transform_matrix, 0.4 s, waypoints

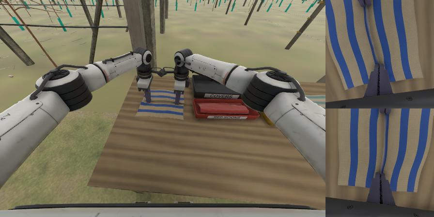R 600 -85 13, 0 0 -100, 99 -16 0, 2. L 616 85 13, 0 0 -100, -99 14 0, 2. Base. Head 0 49. Camera 147 0 471, 66 0 -75, 0 -100 0
right matrix: 0.162 0.987 -0.003 0.600 0.987 -0.162 0.000 -0.085 0.000 -0.003 -1.000 0.013; gripper: 0.002
left matrix: -0.143 -0.990 -0.004 0.616 -0.990 0.143 -0.002 0.085 0.002 0.004 -1.000 0.013; gripper: 0.002
base: 0.000 0.000 0.000
head: 0.000 0.851

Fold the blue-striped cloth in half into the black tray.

right matrix: 0.102 0.994 0.039 0.600 0.995 -0.102 -0.004 -0.086 0.000 0.039 -0.999 0.038; gripper: 0.000
left matrix: -0.100 -0.994 0.044 0.616 -0.995 0.100 -0.004 0.085 -0.001 -0.044 -0.999 0.037; gripper: 0.000
head: 0.002 0.851
